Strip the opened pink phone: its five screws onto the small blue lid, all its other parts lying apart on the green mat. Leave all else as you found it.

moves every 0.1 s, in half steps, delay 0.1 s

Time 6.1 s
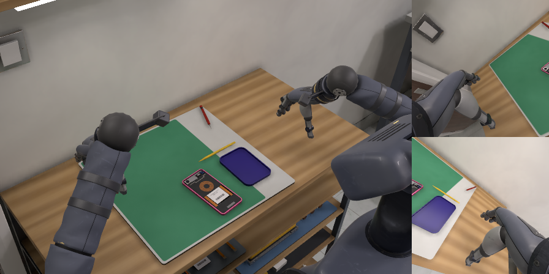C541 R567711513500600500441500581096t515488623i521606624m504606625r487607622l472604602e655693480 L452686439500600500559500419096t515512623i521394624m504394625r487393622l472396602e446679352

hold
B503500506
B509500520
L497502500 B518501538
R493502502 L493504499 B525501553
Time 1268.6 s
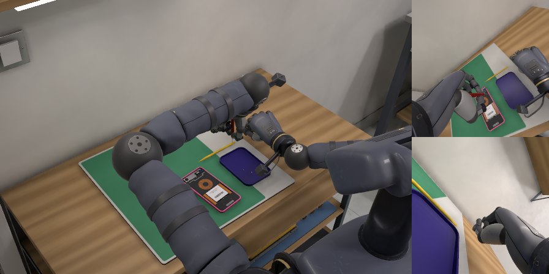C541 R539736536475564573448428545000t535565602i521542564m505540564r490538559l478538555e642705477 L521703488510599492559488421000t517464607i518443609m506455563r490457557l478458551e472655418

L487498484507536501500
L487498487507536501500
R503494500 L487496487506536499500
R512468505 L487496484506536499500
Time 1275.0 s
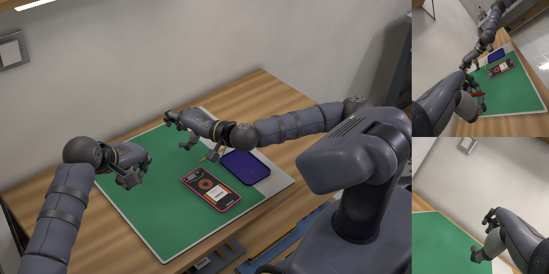C541 R483718506441575530439434544032t516512615i516575608m506543574r490540566l478539560e604695504 L465700446505599514445514418000t518464607i518443608m506456566r490458559l479459553e439676345

R516488446468492507500t501511495i501495500
R515488447467492509500t501510498i501495500
R516488449467494509500t500504500i500499500
R516488449465494508500t500502499i501495498m500500498r500500498l501501499
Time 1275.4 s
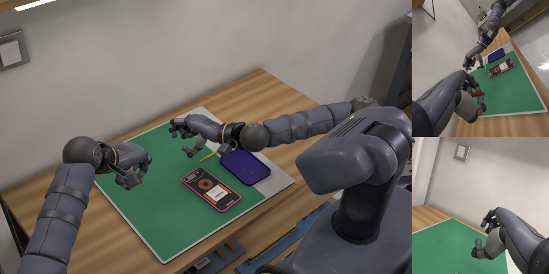C541 R486716494435576508440443556016t517524606i518566608m506543574r490540566l478539560e608695504 L465700446505599514445514418000t517463607i518443608m506456566r490458560l478459554e439676345

R515488450467492509500t500501500i500499500m500501500r500501500l501500500e517498498
R514492457467492509500t501503500r500500501
R514494465467492509500t501504500m500500501r500500501l500500501
R511496471467492509500t500504499i500495499m500500499r500500499l500500499
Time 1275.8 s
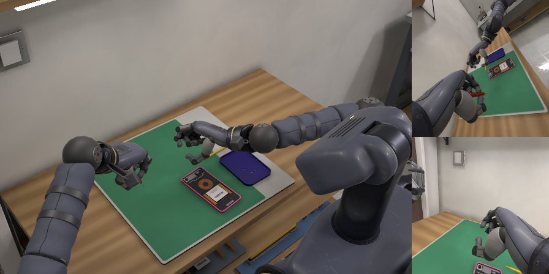C541 R490713483431570485440455566013t517526606i518565607m506544574r490540566l479539559e612696504 L465700446505599514445514418000t517463607i518443608m506456566r490458560l478459554e439676345

R510496475467492509500t500502500i500500501m500499500r499500500l499500500 L516508508
R510496475467492509500t500503499i500497499m500500499r500500499l500500499 L547522521
R511498478467492509500t500500501i500503501m500500501r500500501l500500501 L570532532
R511498478465492508500i500502500 L573534534
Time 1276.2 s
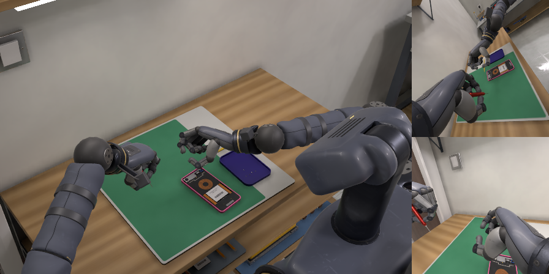C541 R492712476428559465439469573008t517530606i518563607m506543573r490540565l478539559e617698502 L472704449505599514445514418000t517463607i518443608m506456566r490458560l478459554e439676347

R512498476465492508500 L564530530
R510498475467494509500t500499500 L551524524e503500534
R512500473467494509500 L538518516e502496523
R512498473467492509500 L528512513
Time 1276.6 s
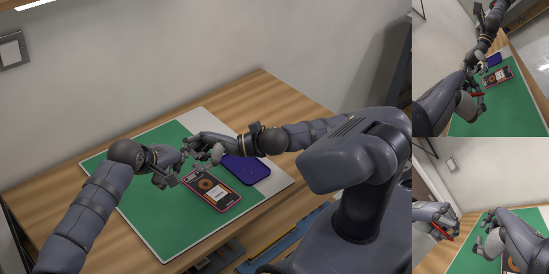C541 R494711470427543447436484576010t517529606i518565608m506544574r490540566l478539560e621702501 L485710455505599514445514418000t517463607i518443608m506456566r490458560l478459554e439678356

R510498475468492507500 L519508508
R509500474468492507500
R507500479475494508500
hold
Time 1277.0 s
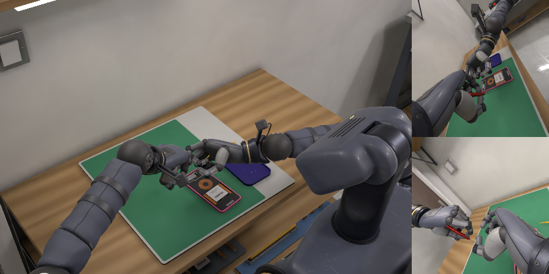C541 R496710464428525435433499574010t517529606i518565608m506544574r490540566l478539560e624706499 L488711457505599514445514418000t517463607i518443608m506456566r490458560l478459554e440677359

R501500498497500500500
hold
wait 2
R494506498498486496500e490454518
R489510494494472492500
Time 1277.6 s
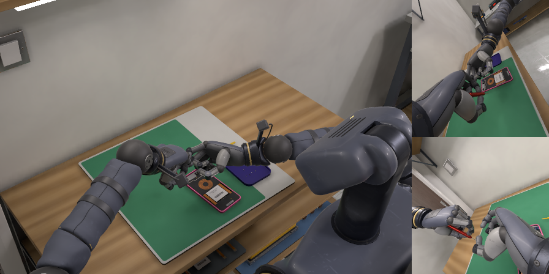C541 R497710463428522434432500574010t517529606i518565608m506544574r490540566l478539560e625708498 L488711456505599514445514418000t517463607i518443608m506456566r490458560l478459554e440677359

R488510498492472491500
R490508500492478494500
R490506500494480495500
R490508500494476492500
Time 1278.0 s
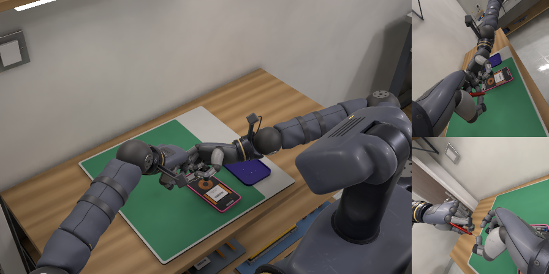C541 R495712462443521420420508559010t517529606i518565608m506544574r490540566l478539560e618688504 L488711456505599514445514418000t517463607i518443608m506456566r490458560l478459554e440677359

R488510498495472491500
R488510490496474489500
R487512481496482492500
R488508477498490496500
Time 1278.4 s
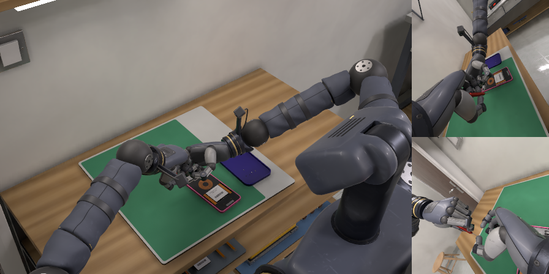C541 R493714461460520410411515543010t517529606i518565608m506544574r490540566l478539560e603666505 L488711456505599514445514418000t517463607i518443608m506456566r490458560l478459554e440677359

R492504475
R494502479
R494502485
R496500492
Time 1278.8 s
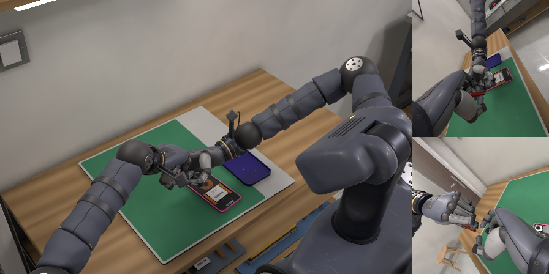C541 R491715456465520409409517539010t517529606i518565608m506544574r490540566l478539560e598665504 L488711456505599514445514418000t517463607i518443608m506456566r490458560l478459554e440677359

hold
hold
hold
R498498496
R494496492
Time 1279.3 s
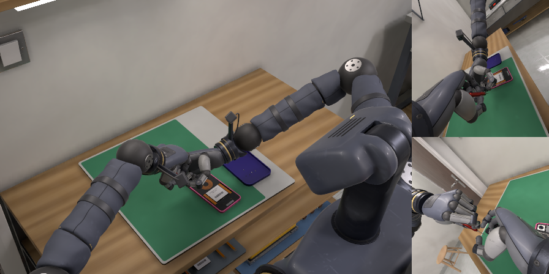C541 R491715455465520409409517539010t517529606i518565608m506544574r490540566l478539560e598666504 L488711456505599514445514418000t517463607i518443608m506456566r490458560l478459554e440677359

R494494492
R495492493
R497492495
R498494499
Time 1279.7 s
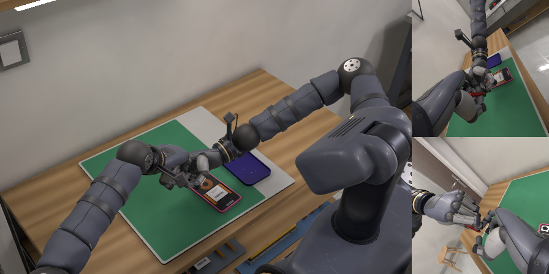C541 R489714453465520409409517539010t517529606i518565608m506544574r490540566l478539560e597666504 L488711456505599514445514418000t517463607i518443608m506456566r490458560l478459554e440677359

R500496500
R500498500
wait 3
Rt500505500i500495500
hold
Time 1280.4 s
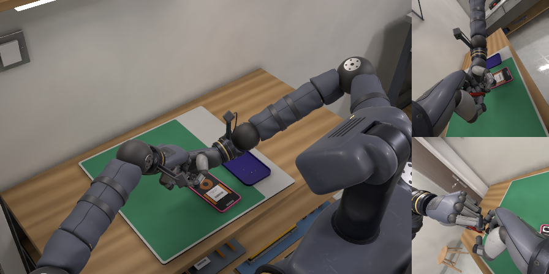C541 R489713453465520409409517539010t517529606i518565608m506544574r490540566l478539560e597665504 L488711456505599514445514418000t517463607i518443608m506456566r490458560l478459554e440677359

R500498500i500495500
Ri500495500
Rt500501500i501495500
Rt500501500i501495500
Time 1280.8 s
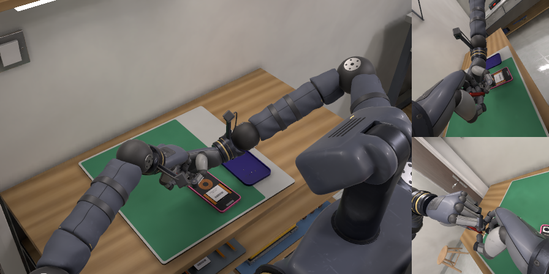C541 R489713453465520409409517539003t517534606i518560608m506544574r490540566l478539560e597665504 L488711456505599514445514418000t517463607i518443608m506456566r490458560l478459554e440677359

Rt500502500i501495500
Rt500503500i499500500
R500500500t500501499i500498499
Rt501505497i501494496m500500498r500500498l500500498
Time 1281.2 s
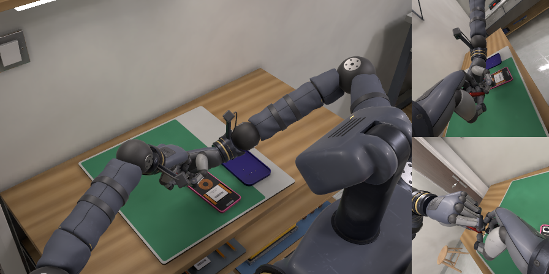C541 R489713453465520409409517539000t517535607i519555609m506544574r490540566l478539560e597665504 L488711456505599514445514418000t517463607i518443608m506456566r490458560l478459554e440677359

Rt501509494i502490493m500500497r500500497l501500497
Rt501510494i502489493m500500497
Rt501511494m500500497r500500497l501501497
Rt501508496i501492496m500500497r500500497
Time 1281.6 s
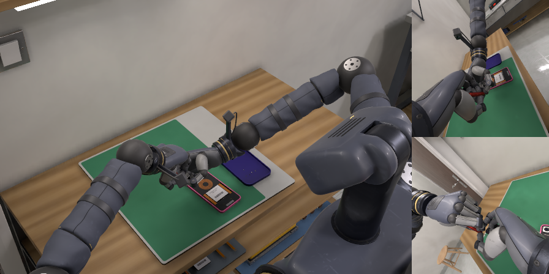C541 R489713453465520409409517539000t517537605i519554607m507544572r490540564l479539557e597665504 L488711456505599514445514418000t517463606i518442608m506456566r490458560l478459554e440677359

Rm500500497l501500498
Rt502509496i500490495m500500497r500500497l500500498 Lt501496498
Rm500500497l500500498
Rt501508496i501492496m500500497r500501497l500500498
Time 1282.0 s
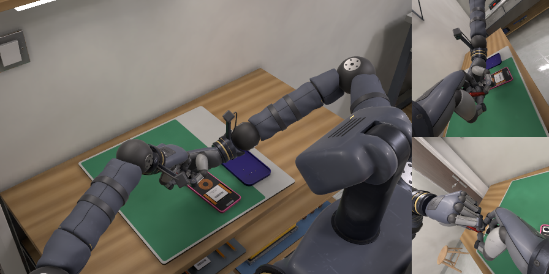C541 R489713453465520409409517539000t517537605i519553607m507544568r490540561l479540555e597665504 L488711456505599514445514418000t517463606i518442608m506456566r490458560l478459554e440677359

Rt501505498i501495498m500500497r500501497l500501498
Rt501504498i501496498m500500497l500501498
Rm500501498r499501498
Rl500501499
